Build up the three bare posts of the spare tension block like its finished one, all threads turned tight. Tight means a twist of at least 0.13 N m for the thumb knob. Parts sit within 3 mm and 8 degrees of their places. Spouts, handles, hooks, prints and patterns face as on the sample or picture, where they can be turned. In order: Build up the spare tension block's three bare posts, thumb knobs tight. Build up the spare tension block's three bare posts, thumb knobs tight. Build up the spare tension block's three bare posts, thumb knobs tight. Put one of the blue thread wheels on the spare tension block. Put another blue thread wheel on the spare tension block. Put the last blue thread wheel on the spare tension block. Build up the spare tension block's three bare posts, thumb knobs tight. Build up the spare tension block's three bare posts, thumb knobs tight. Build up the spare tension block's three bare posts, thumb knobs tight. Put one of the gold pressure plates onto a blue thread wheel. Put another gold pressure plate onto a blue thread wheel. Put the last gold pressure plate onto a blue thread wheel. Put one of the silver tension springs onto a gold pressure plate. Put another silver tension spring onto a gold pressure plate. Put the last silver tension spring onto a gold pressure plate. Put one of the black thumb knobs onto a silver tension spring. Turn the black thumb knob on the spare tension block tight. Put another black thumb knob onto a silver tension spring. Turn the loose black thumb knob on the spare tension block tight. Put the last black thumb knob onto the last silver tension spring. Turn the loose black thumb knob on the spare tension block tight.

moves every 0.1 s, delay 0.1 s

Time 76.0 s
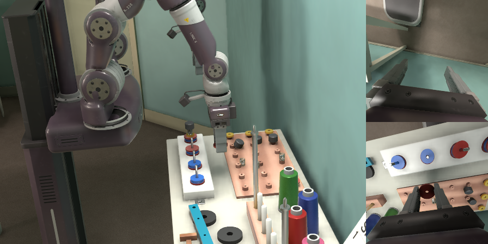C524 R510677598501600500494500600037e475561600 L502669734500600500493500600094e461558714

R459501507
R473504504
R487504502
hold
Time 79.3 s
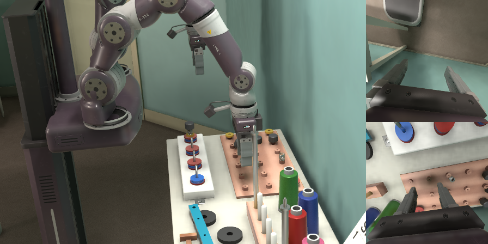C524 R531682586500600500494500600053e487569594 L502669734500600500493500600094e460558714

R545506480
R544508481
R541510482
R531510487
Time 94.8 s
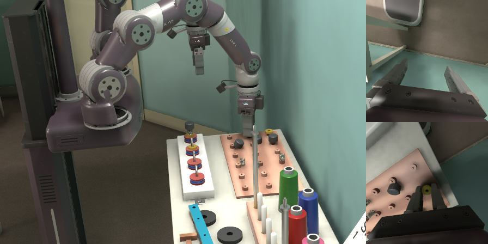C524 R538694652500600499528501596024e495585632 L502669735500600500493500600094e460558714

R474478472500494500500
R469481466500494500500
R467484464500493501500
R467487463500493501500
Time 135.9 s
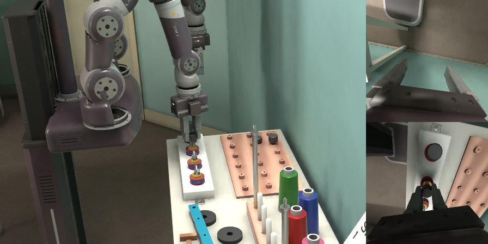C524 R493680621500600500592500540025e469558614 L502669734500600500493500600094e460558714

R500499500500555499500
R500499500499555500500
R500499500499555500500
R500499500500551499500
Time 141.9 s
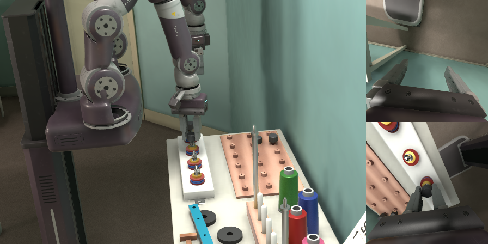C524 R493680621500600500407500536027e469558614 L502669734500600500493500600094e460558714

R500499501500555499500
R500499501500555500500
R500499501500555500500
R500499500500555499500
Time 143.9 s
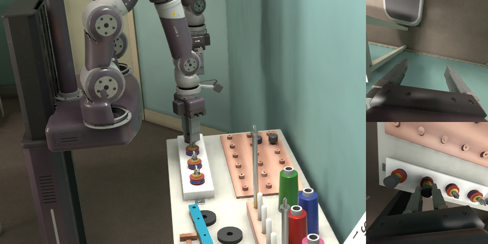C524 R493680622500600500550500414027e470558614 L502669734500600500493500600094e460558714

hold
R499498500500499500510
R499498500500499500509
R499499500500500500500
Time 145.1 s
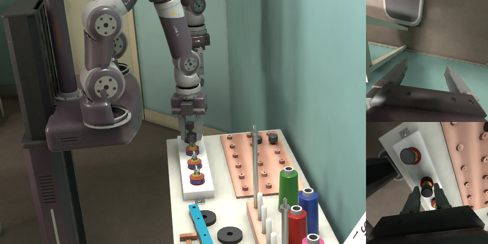C524 R493680622501600499600499492036e469558614 L502669734500600500493500600094e460558714

R499499500501445501500
R499499499500445500500
R499499499500445500500
R499499500500445500500
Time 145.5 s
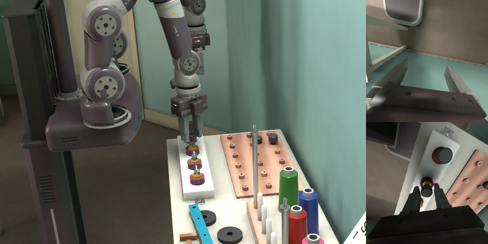C524 R493680622501600500573500568036e469558614 L502669734500600500493500600094e460558714

R500500500500445500500
R500500499500445500500
R499499499500445500500
R499499500500445500500
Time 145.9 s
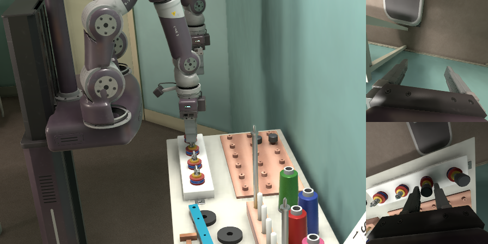C524 R494680622501600500498500600036e469558614 L502669734500600500493500600094e460558714

R499499500500445501500
R499500499500445501500
R499500499500446500500
R499499500500446500500
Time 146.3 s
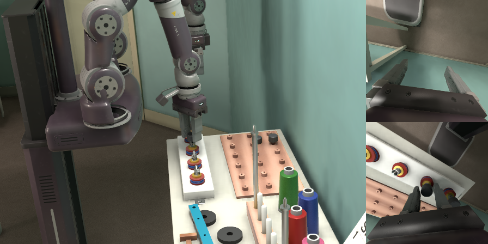C524 R493680622500600500432500573036e469558614 L502669734500600500493500600094e460558714

R499499500500445500500
R499500499501445500500
R499500499501445500500
R499499499500445500500
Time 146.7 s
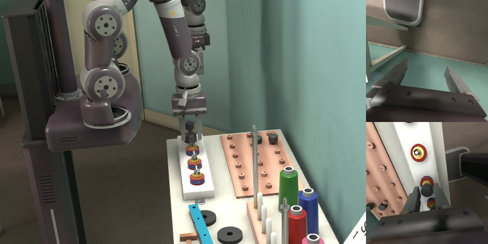C524 R493680622500600500401500489036e469558614 L502669734500600500493500600094e460558714

R500499500500445500500
R500499500500445500500
R499499499500445500500
R499499499500445500500
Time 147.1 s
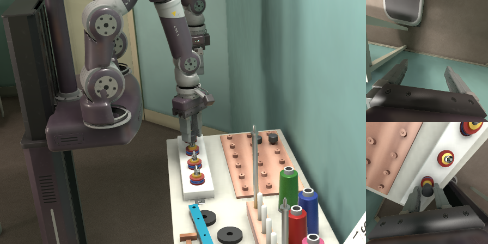C524 R494680622500600500441500419036e469558614 L502669734500600500493500600094e460558714

R499500500501445500500
R499500500501458500500
R499499499500480500500
hold
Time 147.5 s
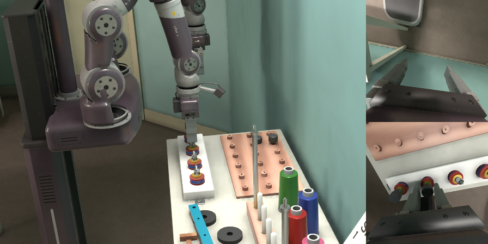C524 R494680622500600500506500400036e469558614 L502669734500600500493500600094e460558714

hold
R499500500500500500485
hold
hold
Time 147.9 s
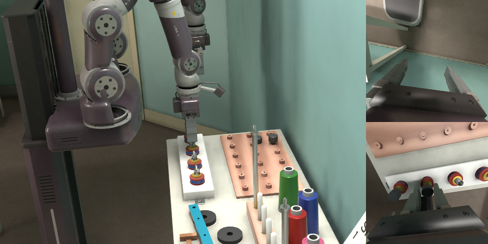C524 R493680621500600499507499400025e469558614 L502669734500600500493500600094e460558714

hold
R501499500500513499500
R501499500500535499500
R501499500500550499500
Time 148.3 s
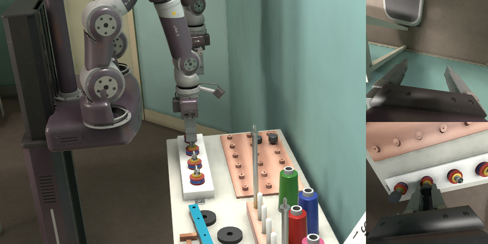C524 R493680621500600499493499400025e469558614 L501669734500600500493500600094e460558714

R501499500500555499500
R501499500500555499500
R500499500500555499500
R500499500499555499500
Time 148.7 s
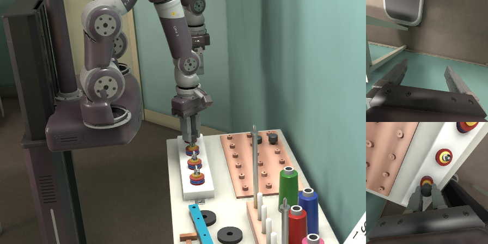C524 R493680622500600500429500429025e469558614 L501669734500600500493500600094e460558714

R500499499499555499500
R500499499500555499500
R500499499500555500500
R500499499500555500500
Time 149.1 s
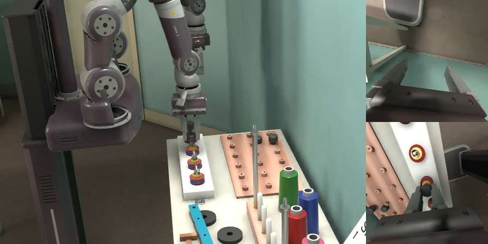C524 R493680622500600500401500515025e469558614 L502669735500600500493500600094e460558714

R499499499500555499500
R499499500499555499500
R499499500499555500500
R499499500500555500500
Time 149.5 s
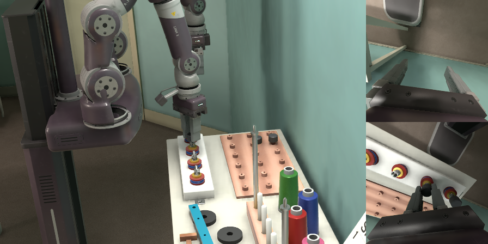C524 R494680622500600500445501583025e469558614 L502669734500600500493500600094e460558714

R499499500500555500500
R499499500500555500500
R499499500500555500500
R499499500500555500500
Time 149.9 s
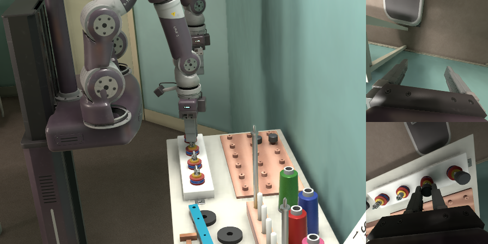C524 R494680621500600500524500597025e469558614 L502669734500600500493500600094e460558714

R499499501499555500500
R499499501499555500500
R499499501500555500500
R499499501500555500500
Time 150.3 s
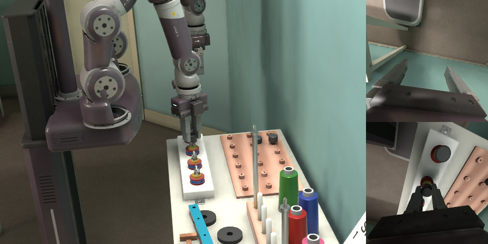C524 R494680621500600500588500547025e469558614 L502669734500600500493500600094e460558714

R499498501500554499500
R499498501500554499500
R500498501500555500500
R500498501500555500500
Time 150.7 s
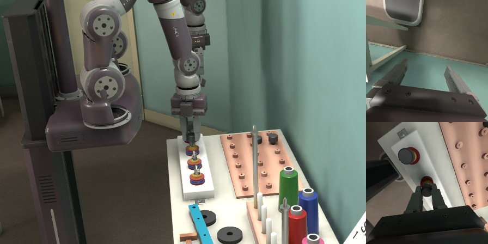C524 R493680621500600500595500467025e469558614 L502669734500600500493500600094e460558714

R500498501499555499500
R500498501499543499500
R500498501500521499500
hold
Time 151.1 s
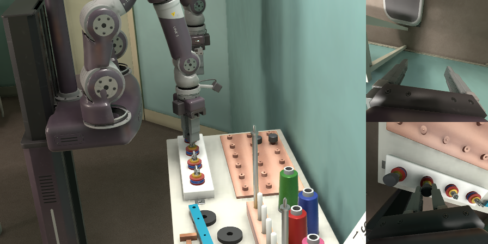C524 R493680621500600500555500416025e469558614 L502669734500600500493500600094e460558714

hold
R500498501500499500510
hold
R500499500
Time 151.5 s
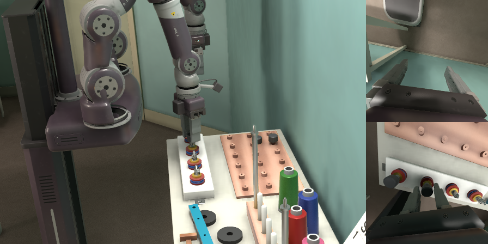C524 R493680622500600500551500414035e469558614 L502669734500600500493500600094e460558714

hold
R499500499500497499500
R499500500500479500500
R499499500500460500500
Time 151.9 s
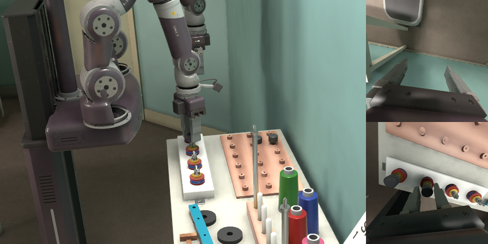C524 R494680622501600500556499417035e468558614 L502669734500600500493500600094e460558714

R499499499501452500500
R499499499501451500500
R499499500500451500500
R499500500500450500500
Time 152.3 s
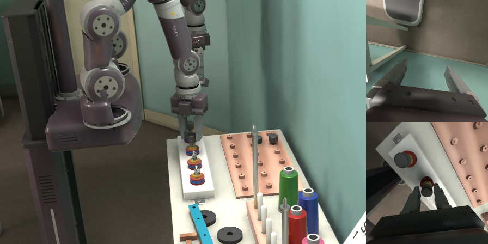C524 R493680622501600500597499474035e468558614 L502669734500600500493500600094e460558714

R499500499500450500500
R499499499500450500500
R499499500500451500500
R499499500500451501500
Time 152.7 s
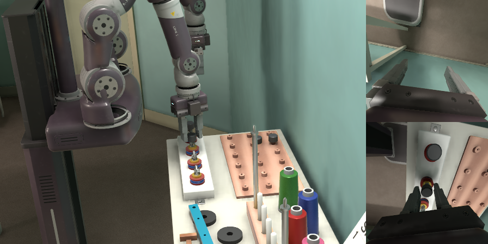C524 R493680622501600500592499539035e468558614 L502669734500600500493500600094e460558714

R499500499500450501500
R500500499501450500500
R500499500501451500500
R499499500500451500500
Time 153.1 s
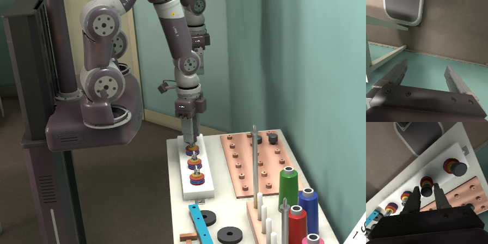C524 R494680622500600500532500595035e469558614 L502669734500600500493500600094e460558714

R499499499500450500500
R499499499500450500500
R499500500500451500500
R499500500500451500500
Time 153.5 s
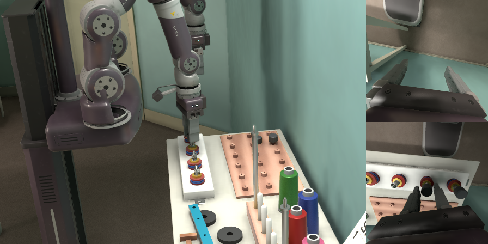C524 R493680622500600500459500591035e468558614 L502669734500600500493500600094e460558714

R499499499500450500500
R499499499500454500500
R499499500500471500500
hold
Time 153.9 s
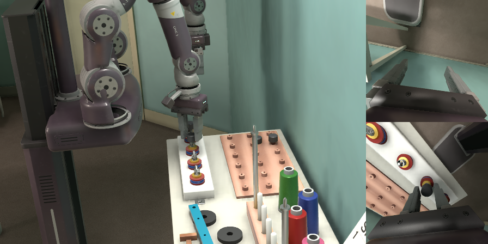C524 R493680622500600500413501549035e468558614 L502669734500600500493500600094e460558714

hold
R500500499500500500486
hold
hold
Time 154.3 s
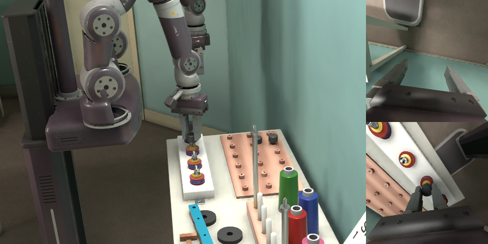C524 R494680622500600500408500540026e468558614 L502669734500600500493500600094e460558714

hold
R499500499500504500494
R499500499500520500500
R499500499500537500500
R499500499500545500500
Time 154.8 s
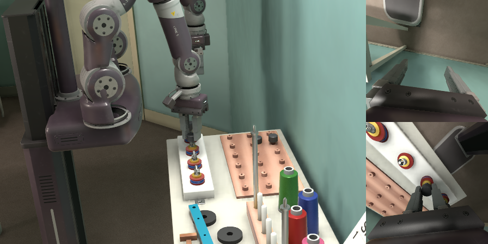C524 R494680622500600500414501552026e468558614 L502669734500600500493500600094e460558714

R499500499500547500500
R499500500500547500500
R499500500500546500500
R498500500499546500500
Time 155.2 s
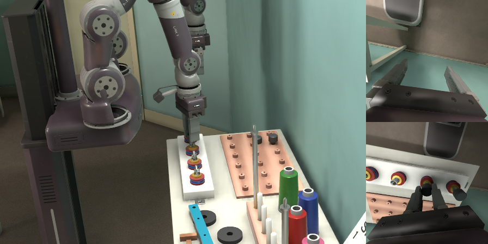C524 R494680622500600500468500595026e468558614 L502669734500600500493500600094e460558714

R498499500499547500500
R498499500500547500500
R499499500500546500500
R499499501500541500500
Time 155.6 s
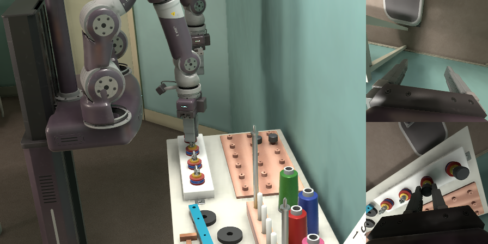C524 R494680621500600500537500593026e468558614 L502669734500600500493500600094e460558714

R499499501500534499500
R499499501500526499500
R500499500500519500500
R500499500500511500500
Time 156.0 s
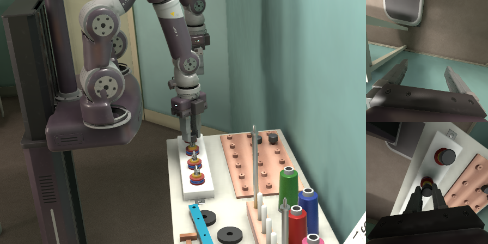C524 R493680622501600500578500563027e468558614 L501669734500600500493500600094e460558714

hold
hold
R500499500500510500500
R500499500500518500500
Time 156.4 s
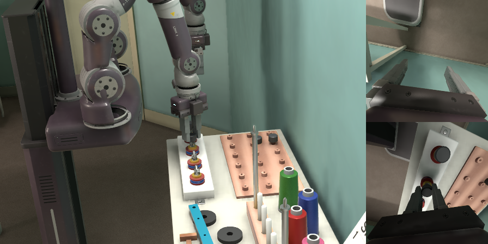C524 R493680622500600500583500555027e468558614 L502669734500600500493500600094e460558714

R500499500500518499500
R500499500500514499500
R500499500500507500500
hold
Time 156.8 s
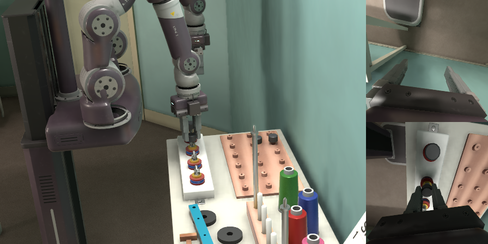C524 R493680622501600500594500533025e468558614 L501669734500600500493500600094e460558714

hold
R500499500500518500500
R500499500500535500500
R500500500500542499500
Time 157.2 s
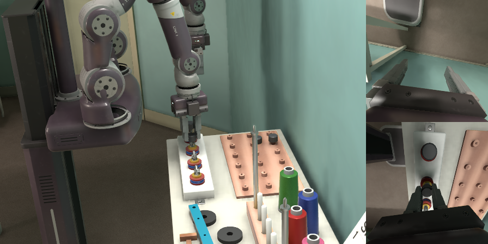C524 R493680622500600500597500523026e468558614 L501669734500600500493500600094e460558714

R500500500500543499500
R500499500500543500500
R499499499500542500500
R499500499500538499500
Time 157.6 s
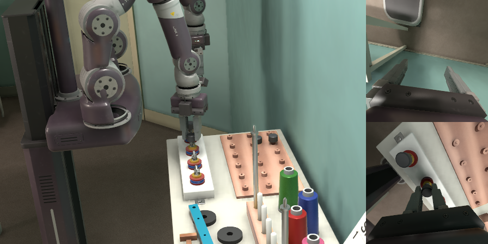C524 R494680622500600500592500461026e468558614 L501669734500600500493500600094e460558714

R499500499500533500500
R499499499500527500500
R499499500500520500500
R499499500500511500500
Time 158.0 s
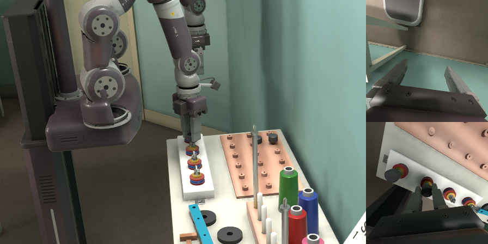C524 R494680622500600500563500422027e468558614 L502669734500600500493500600094e460558714

hold
hold
R499499500500500500510
R499499500500500500509
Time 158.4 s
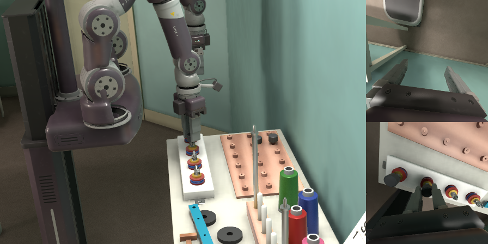C524 R494680622500600500555500417027e468558614 L502669734500600500493500600094e460558714

hold
hold
R499500499500497500500
R499500499500480500500
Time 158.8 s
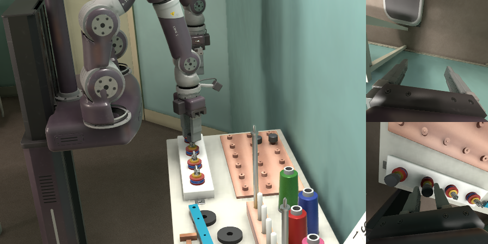C524 R494680622500600500555500417036e468558614 L502669734500600500493500600094e460558714

R499500499500461500500
R499499500500452500500
R499499500500450500500
R499499499500450500500
